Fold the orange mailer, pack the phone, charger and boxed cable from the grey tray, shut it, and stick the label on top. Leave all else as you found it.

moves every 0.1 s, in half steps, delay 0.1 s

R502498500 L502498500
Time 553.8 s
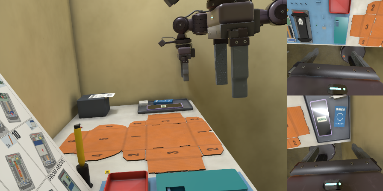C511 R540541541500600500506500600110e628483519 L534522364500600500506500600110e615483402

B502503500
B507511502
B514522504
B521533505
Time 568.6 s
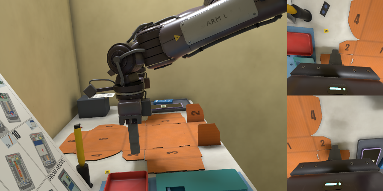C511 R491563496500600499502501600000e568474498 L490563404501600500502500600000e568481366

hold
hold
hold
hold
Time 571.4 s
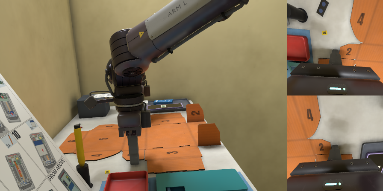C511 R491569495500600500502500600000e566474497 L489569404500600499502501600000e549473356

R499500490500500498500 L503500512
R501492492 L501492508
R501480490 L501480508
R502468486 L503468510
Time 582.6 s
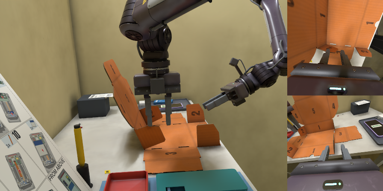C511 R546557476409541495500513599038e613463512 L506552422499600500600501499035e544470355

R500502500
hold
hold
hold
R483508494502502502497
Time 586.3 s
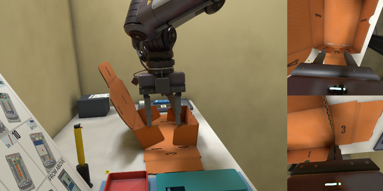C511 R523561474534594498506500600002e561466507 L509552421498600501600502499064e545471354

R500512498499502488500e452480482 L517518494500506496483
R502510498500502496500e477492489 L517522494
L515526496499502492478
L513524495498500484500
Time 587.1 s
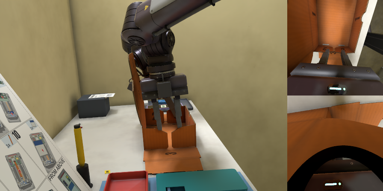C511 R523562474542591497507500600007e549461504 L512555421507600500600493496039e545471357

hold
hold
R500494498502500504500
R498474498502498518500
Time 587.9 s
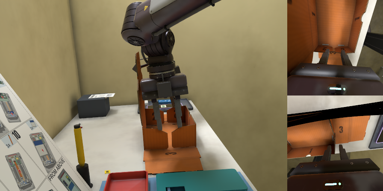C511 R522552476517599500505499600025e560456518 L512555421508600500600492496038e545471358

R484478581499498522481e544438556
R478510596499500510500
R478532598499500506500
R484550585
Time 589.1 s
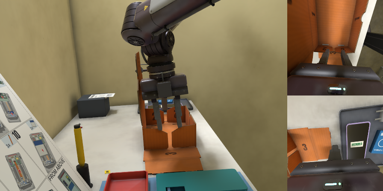C511 R515565511500600501504499600000e570447529 L512555421508600500600492496039e545471357

R496512500498498500500
R494522497498496500500
R494520497
R498514496
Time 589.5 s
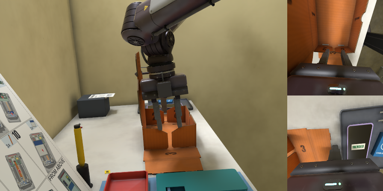C511 R514568511500600500502500600000e569449527 L512555421508600500600492496039e545471358

R499506492
R502500486
R502490484
R501478490
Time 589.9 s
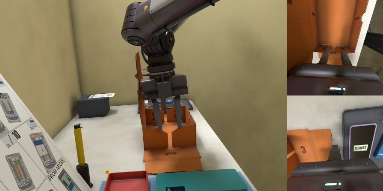C511 R514569510500600500502500600000e568450526 L512555421508600500600492496038e545470358

R500470486
R500468482
R499468476492500499500
R499470472484500500500
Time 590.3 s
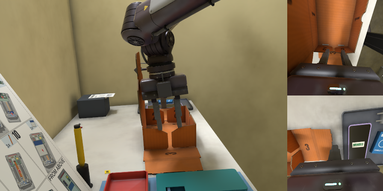C511 R514563509500600500503500600000e569447528 L512555421508600500600492496038e545471357

R500474468478498501500
R498478464472498501500
R499482460468500502500
R499486458468500502500
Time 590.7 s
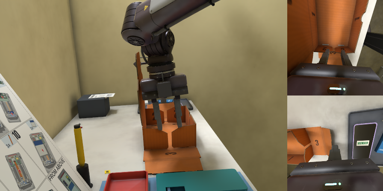C511 R514557504500599484502516599000e571444531 L512555421508600500600492496038e545470357

R499494460470500500500
R499502460472500501500
R500518470482500500500
R500534484492500501500
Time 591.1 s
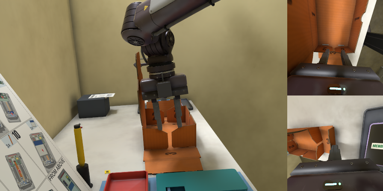C511 R514557496499593463502537593000e572445530 L512555421508600500600492496038e545471357

R501540492
R502536496504500498500
R501508494514500498500
R499478490524500499500
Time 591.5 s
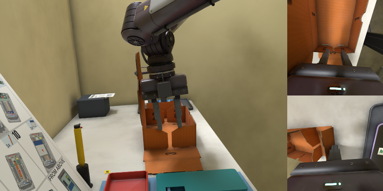C511 R514564495499593464503536593000e570450527 L512555421508600500600492496038e545471357

R500462486530500500500
R500458480534500498500e491482509
R501458472534500498500
R500458468532498502513
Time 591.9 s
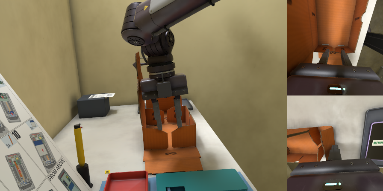C511 R514556492500599486503514599000e570447529 L512555421508600500600492496039e545471357

R496462463522500515500
R496468463511500526524
R496472469504500531500
R493476475502500531536
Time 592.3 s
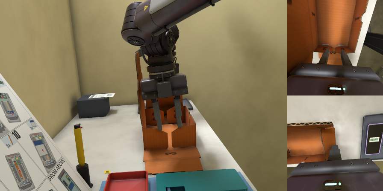C511 R513549484487599500502500600000e570445530 L512555421508600500600492496039e545471357

R491480477500500530500
R491484477499500528540
R493490477501500528529
R492496479501500528525
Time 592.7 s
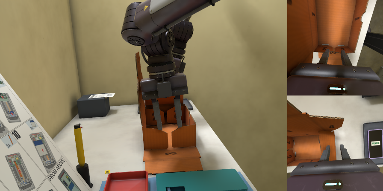C511 R512545479465594500502500600040e576441533 L512555421508600500600492496039e545471358

R492504481501500526500
R492510485501500526500
R491514489501500526500
R491518493501502524500
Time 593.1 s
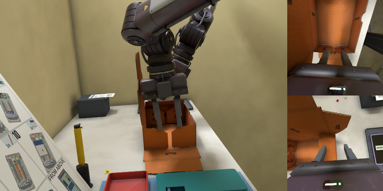C511 R510546476447585501502500600058e579443533 L512555421508600500600492496039e545471358

R491520491499502524500
R491520489501500522500
R491520489502500514500
R491522489502500504495
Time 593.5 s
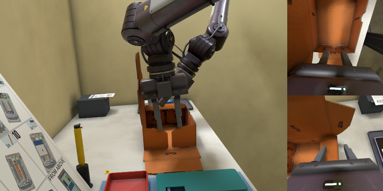C511 R509550473434575501502500600058e581450529 L512555421508600500600492496039e545470358

R493522491
R493520491500500500488
R495520493
R495520493500502500479
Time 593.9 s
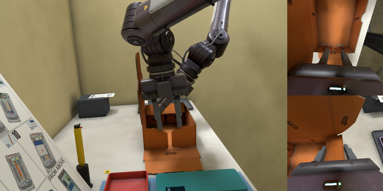C511 R507555472433574501502501600057e580455526 L512555421508600500600492496039e545470358

R496522498
R496520498500500500490e491508491
R496518502
R494518497500498498490
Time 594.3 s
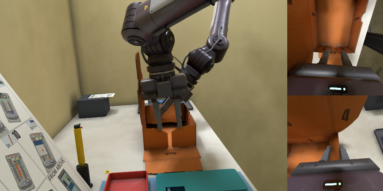C511 R506559472433574502503500600029e579457523 L512555421508600500600492496039e545470358

R494516499500500498487
R494512497498500500490
R496512503498498500490
R495508507498500500491
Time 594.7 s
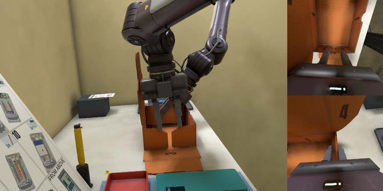C511 R506561473433574502503500600018e579458522 L512555421507600500600492496038e545470358

R495504507500500500492
hold
R493500505
hold
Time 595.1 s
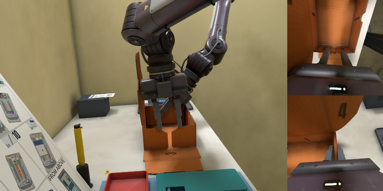C511 R506562474433574501502501600013e579458523 L512555422508600500600492496038e545470358

R496498503
R496498503500502500490
R496504503
R496512502502500500496
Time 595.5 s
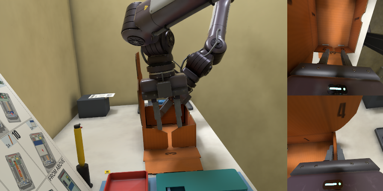C511 R506562474433574501502501600011e579457523 L512555422508600500600492496038e545470358

R496518502
R496526500
R496532500
R498528500
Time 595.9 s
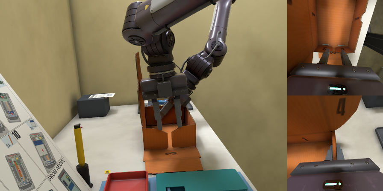C511 R506564474432574501502500600009e579459522 L512555422508600500600493496038e545470358

R498528500
R498530500
R498526500 L503520492
hold
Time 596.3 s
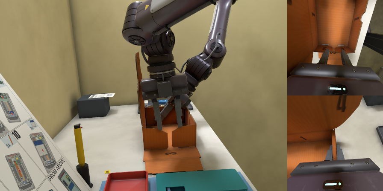C511 R506565474434575502503500600010e579460521 L513555422508600500600492496039e545470358

hold
R500514500 L503516504
R500506500 L504510515
R500504498 L505484513500498498500
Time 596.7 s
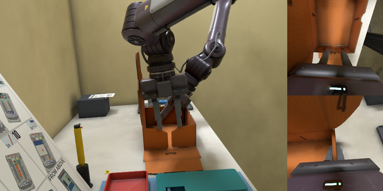C511 R506565474434575502503500600010e579459521 L513555422508600500600492496038e544470358

R500504498 L502458496500492500491
L499456474500470502500
L500474452498448502478
R500504500 L501488446498438502500e515510456
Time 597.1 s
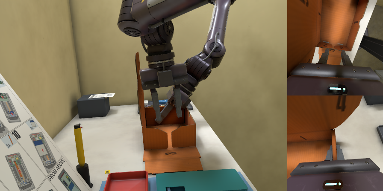C511 R506565474434575501503500600009e579459521 L512548420508600501599492513041e546471357

R500504502 L498496447498436504469e508504451
R501504506 L498502449498436504500e515506458
R501504510 L498506453498436502495
R500504514 L499512456498436502500
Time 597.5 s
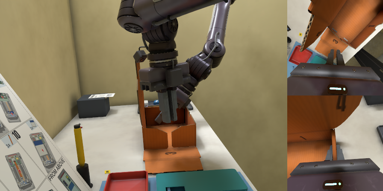C511 R506565475434575501503501600009e579459522 L512547408505600502581495558003e550474347

R500504516 L499520456498436504495
R502504516 L499532456498436504500
R502504516 L499544456498436502500
R500504514 L499550458498440502500
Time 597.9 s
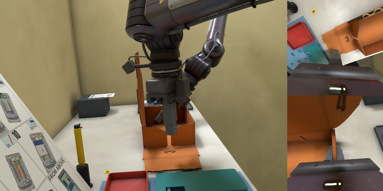C511 R506565477434575502503500600009e580458522 L511553399502600502544498590000e558476340

R501504512 L499548462498446504500
R501504510 L500540470498458504500
R501504510 L501532478500468502500
L501518488500482502500
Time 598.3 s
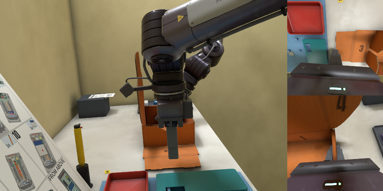C511 R506565479434575501503501600009e580457523 L511563391500600500507500600000e564478335

L502504496
hold
hold
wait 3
L502500502
